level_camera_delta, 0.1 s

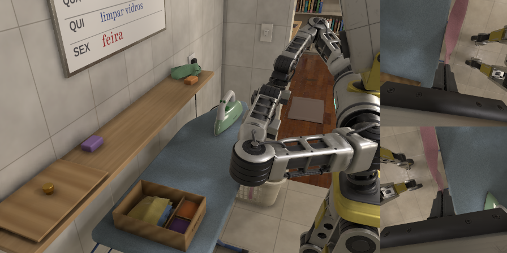R 283 579 1062, -24 96 -14, -91 -17 39, 2. L 203 578 871, -7 96 25, 91 17 -39, 2. Base. Camera 1653, -1 50 87, 100 2 0

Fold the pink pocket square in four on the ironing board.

R495524503503500506502 L495524502503500505502
